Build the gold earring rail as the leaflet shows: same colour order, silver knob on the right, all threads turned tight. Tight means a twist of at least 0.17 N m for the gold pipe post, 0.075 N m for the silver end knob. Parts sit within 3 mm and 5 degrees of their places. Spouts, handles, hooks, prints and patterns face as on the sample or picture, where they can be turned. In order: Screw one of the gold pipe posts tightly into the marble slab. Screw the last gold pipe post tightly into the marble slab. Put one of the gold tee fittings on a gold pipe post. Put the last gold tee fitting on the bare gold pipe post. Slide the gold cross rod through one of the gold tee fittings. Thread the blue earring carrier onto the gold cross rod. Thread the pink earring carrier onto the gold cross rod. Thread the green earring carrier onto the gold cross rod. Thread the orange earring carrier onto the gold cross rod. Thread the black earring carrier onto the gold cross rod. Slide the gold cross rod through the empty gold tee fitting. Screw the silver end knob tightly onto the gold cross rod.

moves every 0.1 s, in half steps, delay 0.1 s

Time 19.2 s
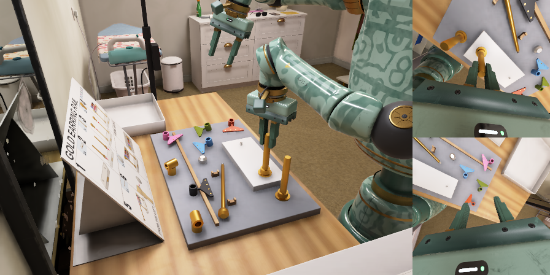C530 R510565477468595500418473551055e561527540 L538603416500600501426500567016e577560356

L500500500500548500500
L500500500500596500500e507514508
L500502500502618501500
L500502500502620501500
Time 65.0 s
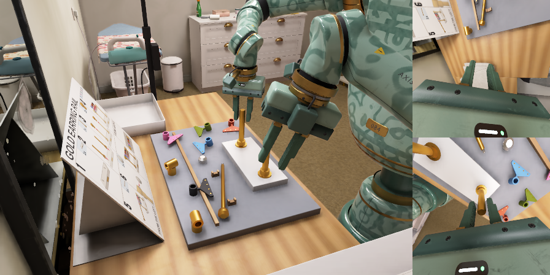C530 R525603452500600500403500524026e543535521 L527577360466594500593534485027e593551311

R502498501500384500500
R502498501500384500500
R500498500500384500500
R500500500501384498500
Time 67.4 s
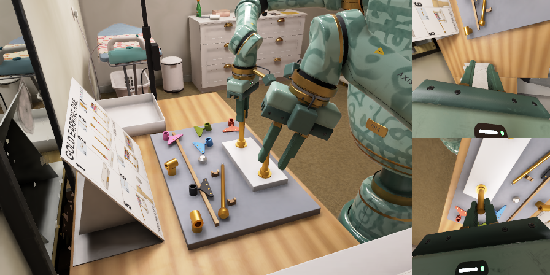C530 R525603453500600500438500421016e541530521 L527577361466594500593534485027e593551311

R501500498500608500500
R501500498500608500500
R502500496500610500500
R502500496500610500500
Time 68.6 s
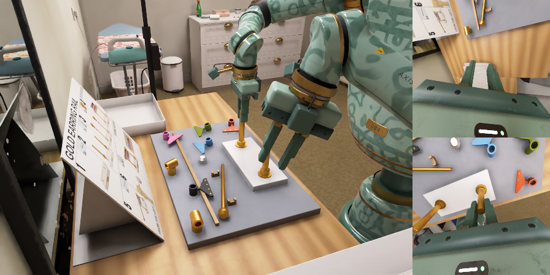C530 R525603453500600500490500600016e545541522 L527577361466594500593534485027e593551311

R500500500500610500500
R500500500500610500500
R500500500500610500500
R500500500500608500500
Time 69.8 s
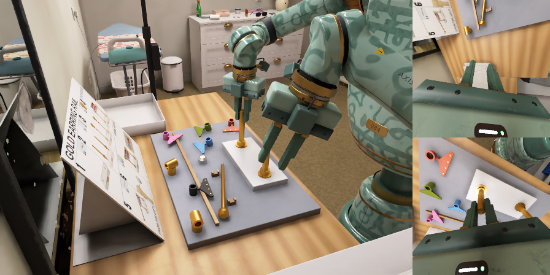C530 R525603452499600500577500436016e551555520 L527577360466594500593534485027e593551311

hold
hold
R503500499500452500510
R503500499500404500500
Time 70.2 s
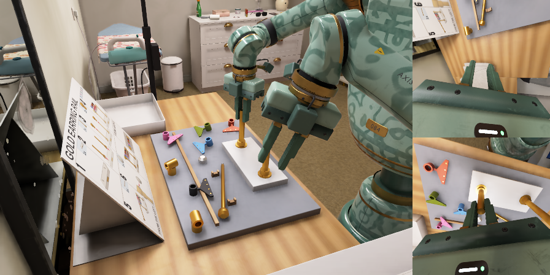C530 R525603452500600500569500428016e551556520 L527577360466594500593534485027e593551311

R502500501498382499500
R500500500498382499500
R500498500500384500500
R500498500500382500500
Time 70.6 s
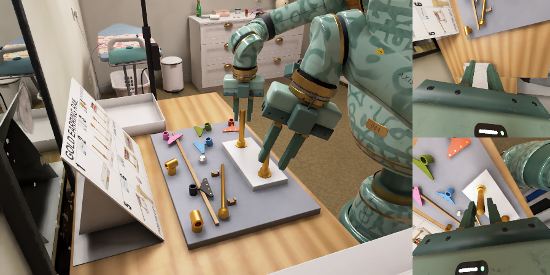C530 R525604452500600499600500496026e549551521 L527577360466594500593534485027e593551311

R500498500500382500500
R500498500500384500500
R500498500498382499500
R502500501498382499500
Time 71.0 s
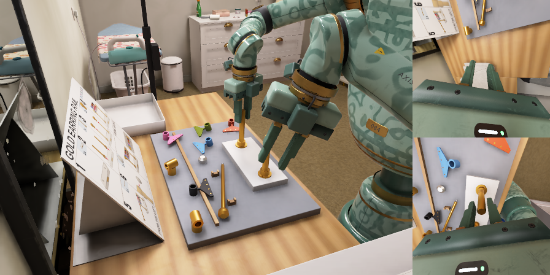C530 R525603452500600500569500573026e546545522 L527577360466594500593534485027e593551311

R502500501500382500500
R500498500499382502500
R500498500499382502500
R502500501500384500500
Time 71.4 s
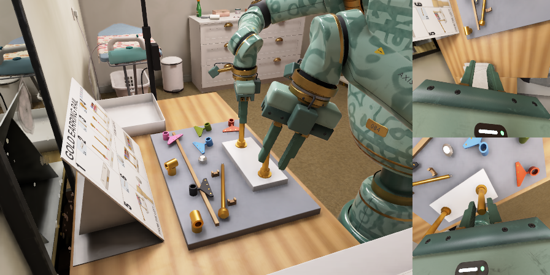C530 R525603452500600500489500599026e545541522 L527577360466594500593534485027e593551311

R500498500500382500500
R500498500500384500500
R500498500500384500500
R502500501500390500500
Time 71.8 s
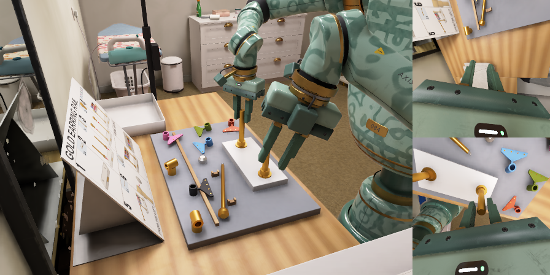C530 R525603452500600500418500557026e543537522 L527577360466594500593534485027e593551311

R500500500500430500500
R502500501500472500500
hold
hold
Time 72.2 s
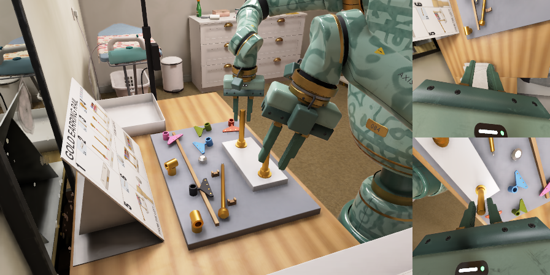C530 R525603452500600500400500508026e543534521 L527577360466594500593534485027e593551311

R500498500500544500486
R500498500500586500500
R501500498500604500500
R501500498500604500500
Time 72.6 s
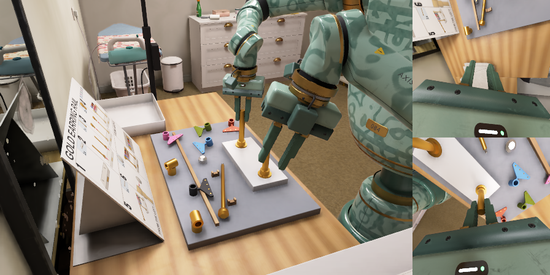C530 R525603452500600500407500537016e543536522 L527577360466594500593534485027e593551311

R501500498500606500495
R502500501500460500500
hold
hold
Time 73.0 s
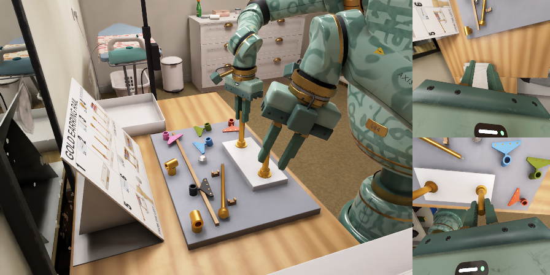C530 R525603452500600500429500571016e544538522 L527577361466594500593534485027e593551311

hold
hold
R502500501500540500500
R502500501500578500500
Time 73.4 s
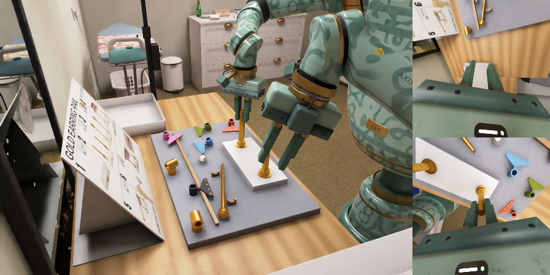C530 R525603452500600500416500555016e543537522 L527577360466594500593534485027e593551311

R502500501500594500500
R502500501500590500500
R503500499500560500500
hold
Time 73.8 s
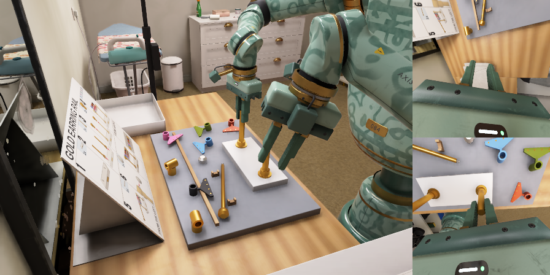C530 R525603452500600500461500592017e545540522 L527577361466594500593534485027e593551311

R503500499500506500500
hold
hold
R503500499500530500490
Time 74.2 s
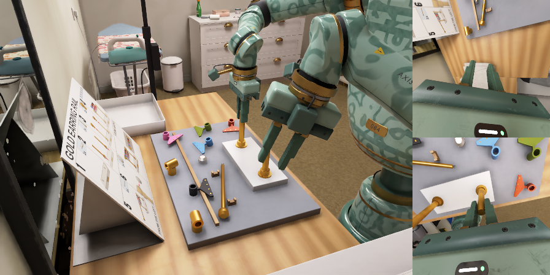C530 R525603452500600500471500596016e545540522 L527577361466594500593534485027e593551311

R503500499500562500500
R503500499500578500500
R501500498500574500500
R500500500500548500500
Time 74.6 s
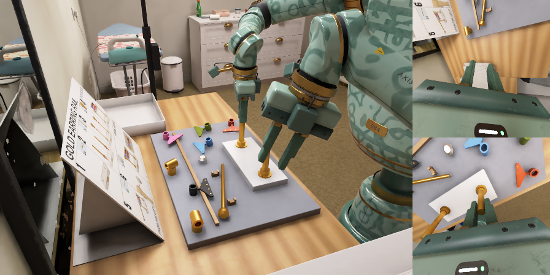C530 R525603453500600500505500600016e545542522 L527577361466594500593534485027e593551311

R500500500500520500500
hold
hold
R501500498500502500511
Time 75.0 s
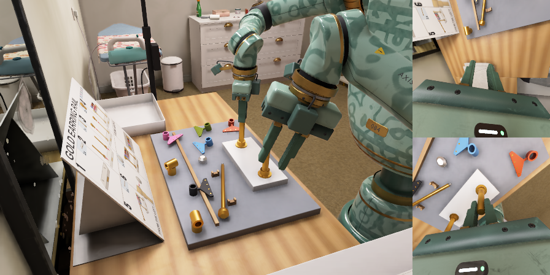C530 R525603453500600500525501597016e546543522 L527577360466594500593534485027e593551311

hold
hold
hold
R500494500
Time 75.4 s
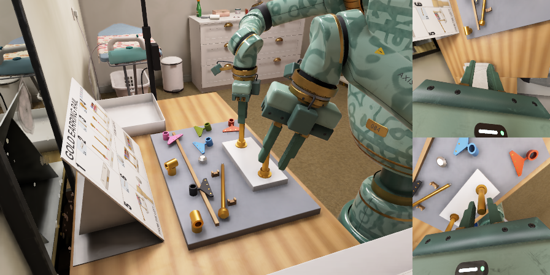C530 R525604452500600500526500597027e546543522 L527577360466594500593534485027e593551311

R500476500
R500456500
R498444499
R487442494500502500500
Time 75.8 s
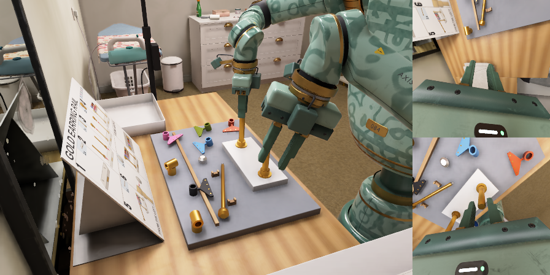C530 R525599452500600500526501597027e545541522 L527577360466594500593534485027e593551311

R458456477500510500500
R424474459500520500527
R403488449500528500500
R394496444502532501500
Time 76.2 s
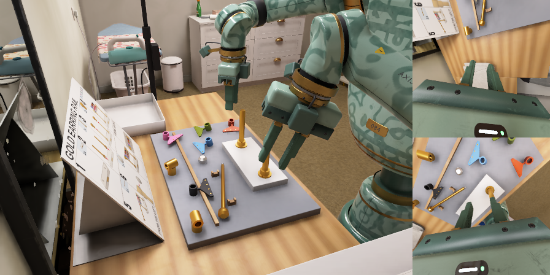C530 R517590448500600499533501594039e540539516 L527577361466594500593534485027e593551311

R394504444501534503500
R395514445499534502500
R395528445499534502500
R401544448499534502500
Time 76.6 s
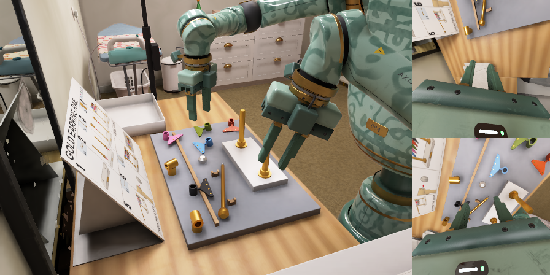C530 R492591434501600500557500582054e532539498 L527577360466594500593534485027e593551311

R415564455501534503500e488512396
R432578465500530504500e497516405
R457572479500520504500e504522427
R478558490
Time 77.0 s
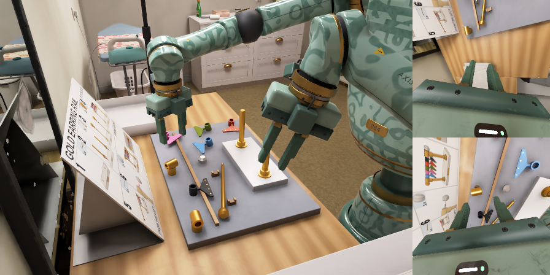C530 R475604425500600500574500567054e529542476 L527577360466594500593534485027e593551311

R490534497
hold
hold
R502500501
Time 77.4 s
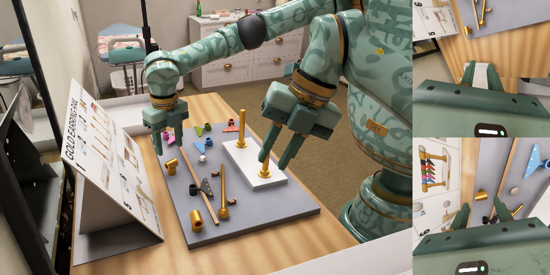C530 R473610425500600500575501566054e530544469 L527577360466594500593534485027e593551311

R503504499
R503520499
R504536497
R504548497
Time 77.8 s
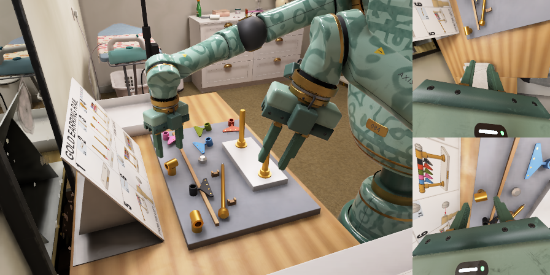C530 R473613424499600500575501566054e530545469 L527577360466594500593534485027e593551311

R501550498
R501548498
R501536498
R502518501
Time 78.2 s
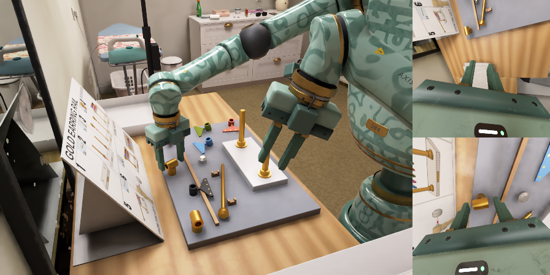C530 R474622424500600500575501566054e532549463 L527577360466594500593534485027e593551311

R501506503
hold
hold
R500498500500500500472
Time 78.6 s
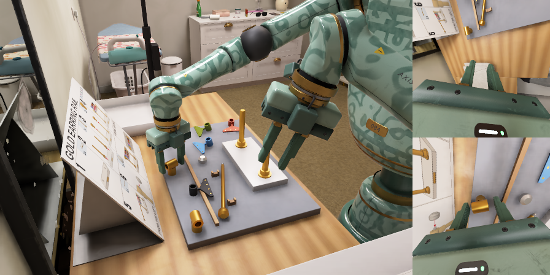C530 R474625424499600500575501566054e533550461 L527577360466594500593534485027e593551311

R500498500
hold
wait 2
R500498500500500500492
hold
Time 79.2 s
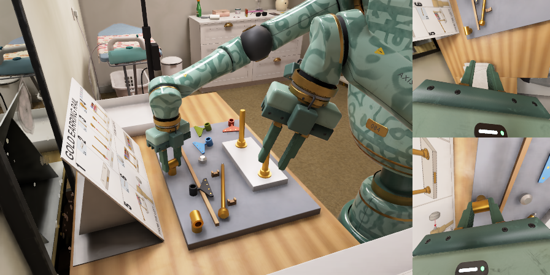C530 R473625424499600500575501566031e533550461 L527577360466594500593534485027e593551311

hold
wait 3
R503498499
hold
hold
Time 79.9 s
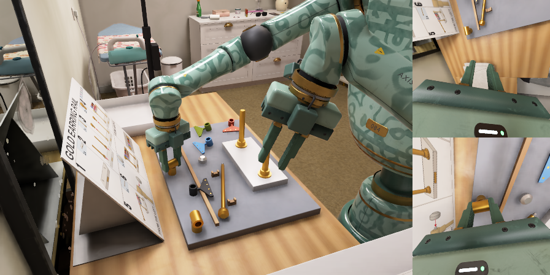C530 R473625424499600500575501566031e533550461 L527577360466594500593534485027e593551311

hold
R501474503
R505450504500498500500
R525434517498484499500
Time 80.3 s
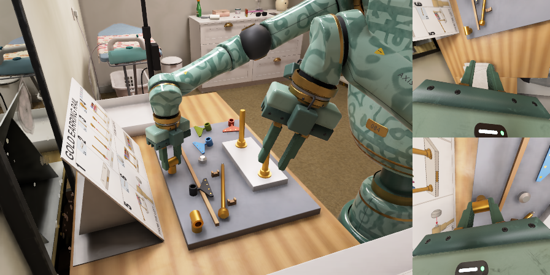C530 R474622424499600500575501566031e533550463 L527577360466594500593534485027e593551311

R549432528498470499500
R571430541500454500500
R588432547501440498500
R597434551501432498500
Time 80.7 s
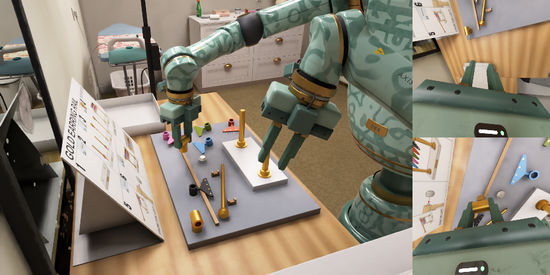C530 R482609429498600499560502580031e531546484 L527577361466594500593534485027e593551311

R598438554499430497500
R598438554500430496500
R598440554502430496500
R599444552501434498500
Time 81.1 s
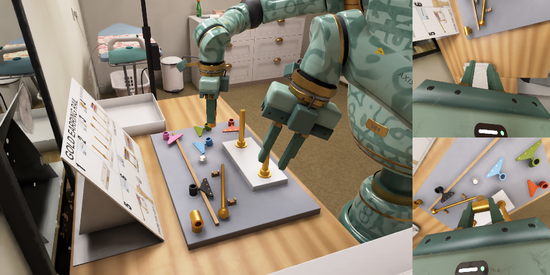C530 R505595442498600499509501600031e534538506 L527577361466594500593534485027e593551311

R597452551501438498500
R579474543501454498500
R554498531501476498500
R530508517501490498500
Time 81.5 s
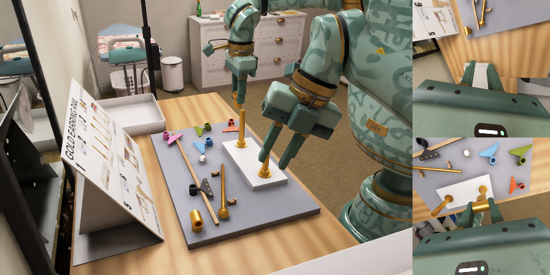C530 R523587452498600499471501596031e542531521 L527577361466594500593534485027e593551311

hold
hold
hold
R501504498
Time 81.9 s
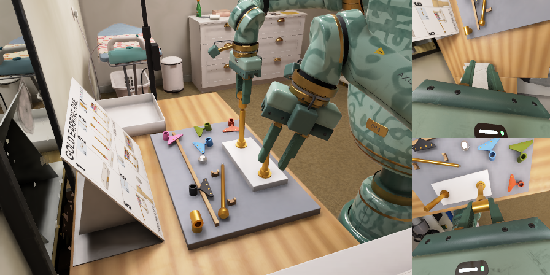C530 R525588453499600499469501595031e544531524 L527577360466594500593534485027e593551311

R500508496
R502510496
R501510498
R502518501
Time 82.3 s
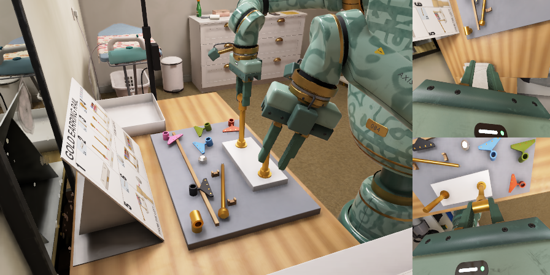C530 R525590453499600499469501595031e543531523 L527577360466594500593534485027e593551311

R500524500
R500522500
R501516498
R502508501
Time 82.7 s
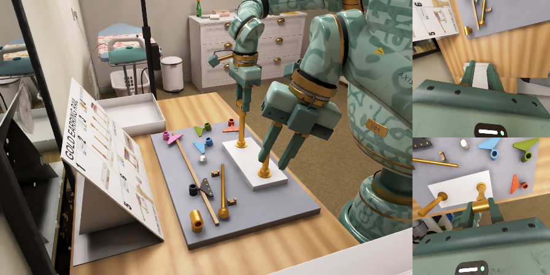C530 R525594453499600499469501595031e543533523 L527577361466594500593534485027e593551311

hold
R500500500
hold
R500500500500500500510
hold
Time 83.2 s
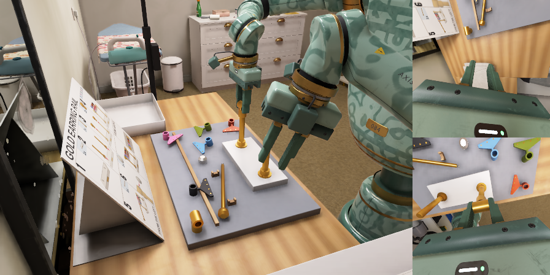C530 R525595452499600499469501595031e544534523 L527577360466594500593534485027e593551311

hold
hold
R502496501 L499502502500502500500
R502478501 L484518510496510500500
R500458500 L464538518489522499518
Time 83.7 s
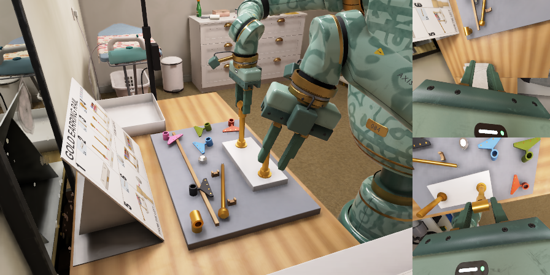C530 R525595453499600499469501595041e544534523 L527578361466594500593534484027e593551311

R499446502499500502500 L444558528478548500500
R495444506499500506500 L432570536467572500500
R471448524498502523500 L427578540461584499500
R446454543496502540500 L427580540459588498500
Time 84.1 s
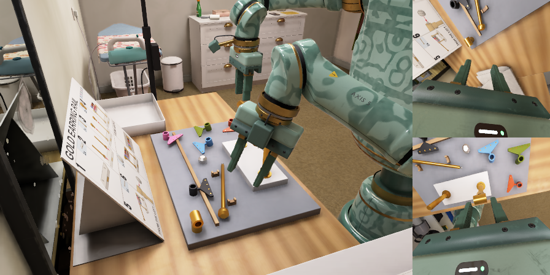C530 R525585453497600499469500595041e544530524 L516588366466594498583528452045e588556322

R446464547496502540500 L429580537461586497500
R459474538497500530500 L434576530464580496500
R477486520499500515500 L449566518474556499500
L468548507487530500500
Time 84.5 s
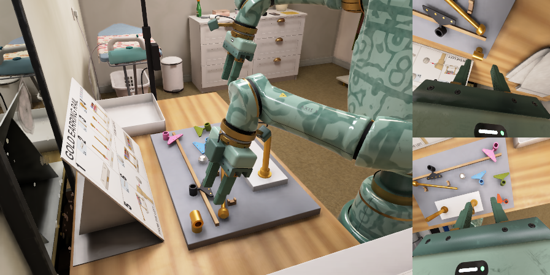C530 R514577462471596496471495595041e551526533 L500607374467594491535504406045e580557337

R500498500 L484526501
L496508500499504502500
hold
R500500500
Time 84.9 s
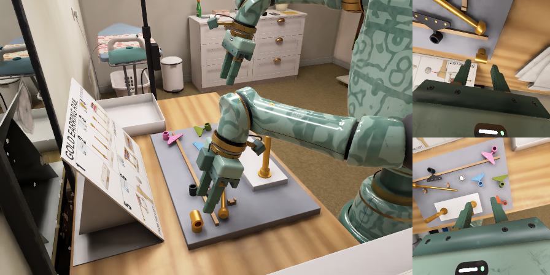C530 R513577462470595496471495595041e552525533 L497612374466594491527500404045e578557343

L498502499
L492516498
L486532498
L483542494499498502500
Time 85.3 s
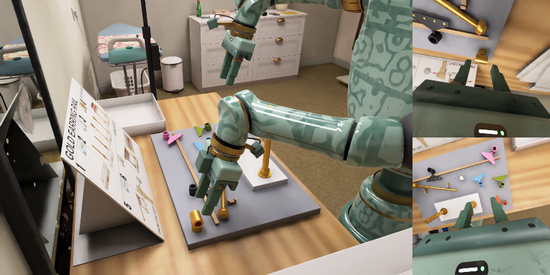C530 R513577462470595496471495596041e552525533 L496613374466593491527500404045e578557343

L482546496
R503498499499500502500 L485542495
L488532497502500501500
R502500501 L494516499
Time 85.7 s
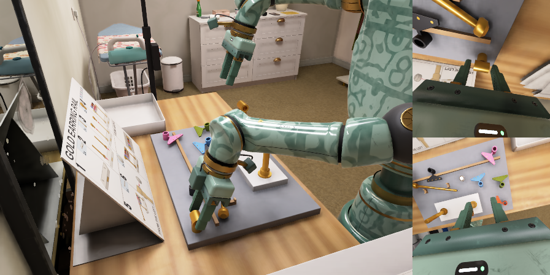C530 R513577462469595496471495596041e552525533 L492624373465593490527500404045e577557350

R500500500
hold
L501498498500500500480
hold
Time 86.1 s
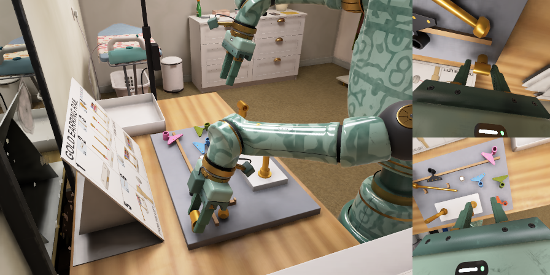C530 R513577462469595496471495596041e552525534 L491625373465593491527501404045e577557352

hold
hold
hold
L502500501500500500492
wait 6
L501476503
L505450507
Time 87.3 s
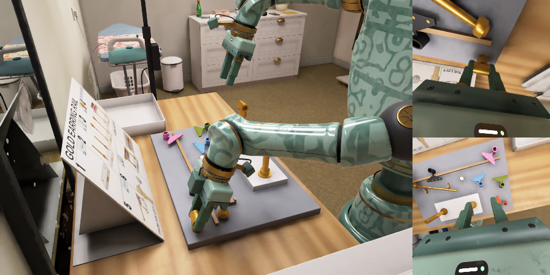C530 R513577462469595496471495596041e552525534 L491625373465593491527501404031e577557352

L525430526500506500500
L550426544500510500500
L568428562500514500500
L578432573499518497500
